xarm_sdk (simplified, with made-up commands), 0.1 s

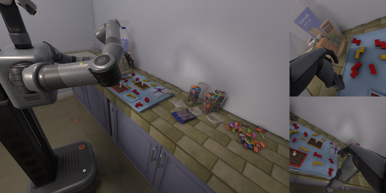R 506 -7 1042, 0 0 -100, 100 0 0, 96, tips 17 -13 122, 29 106 124, 6 107 125, -18 107 121. L 575 376 860, -2 0 -100, -48 -88 1, 22, tips 17 -19 112, 26 -71 108, 6 -43 74, -13 -40 65. Base. Camera 258 -792 1345, 41 74 -54, 90 -44 8
right.set_servo_cartesian([505.5, -6.9, 1041.8, 180.0, 0.1, 90.0])
right.set_gripper_position(850)
right.move_thumb(16.8, -12.7, 121.9)
right.move_index(29.1, 105.9, 123.5)
right.move_middle(5.6, 107.0, 124.6)
right.move_ring(-18.0, 106.8, 121.1)
left.set_servo_cartesian([574.7, 376.4, 859.9, 179.6, 1.2, -28.7])
left.set_gripper_position(192)
left.move_thumb(17.3, -19.3, 111.9)
left.move_index(26.2, -71.4, 108.1)
left.move_middle(5.6, -43.5, 73.7)
left.move_ring(-13.1, -40.4, 65.2)
base.move(0.0, 0.0, 0.0)

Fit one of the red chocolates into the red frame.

right.set_servo_cartesian([505.2, -7.0, 1042.0, 180.0, 0.0, 90.0])
left.set_servo_cartesian([597.0, 372.5, 812.7, 180.3, 1.0, -16.7])
left.set_gripper_position(218)
left.move_thumb(17.3, -15.3, 107.9)
left.move_index(27.2, -77.4, 109.1)
left.move_middle(5.6, -43.5, 74.7)
left.move_ring(-13.2, -40.4, 67.2)
